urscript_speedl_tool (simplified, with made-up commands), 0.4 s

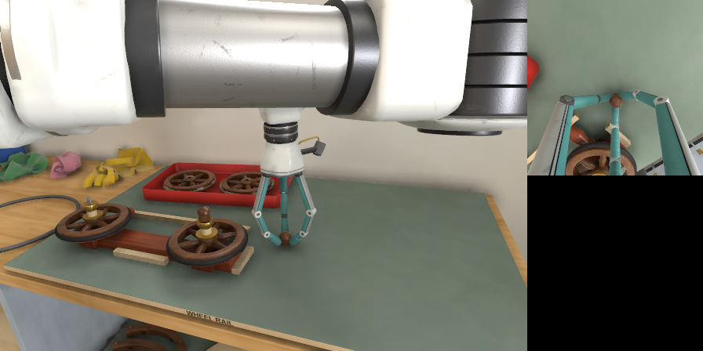R 21 383 603, 0 100 0, -5 0 -100, 16, tips 0 -13 198, 13 8 199, -13 7 198. Base. Camera 415, -2 38 92, 100 6 0

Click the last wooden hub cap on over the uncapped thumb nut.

speedl(in_tool([-0.125, -0.012, -0.157, 0.00, 0.00, 0.00]), a=5)
rq_move(254)
set_thumb([0.000, 0.000, 0.000])
set_index([0.000, 0.000, 0.000])
set_middle([0.000, 0.000, 0.000])
set_base([0.000, 0.000, 0.000])
